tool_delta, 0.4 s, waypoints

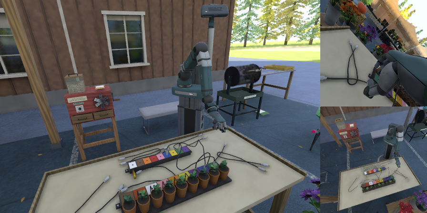R 370 557 909, -3 98 -20, 37 -17 -91, 26, tips 16 18 106, 16 75 108, 7 43 74. Base. Camera 712, -2 37 93, 100 5 0

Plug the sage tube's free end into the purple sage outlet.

R591456601505480445501t500500500i500500500m500500500 B500500500
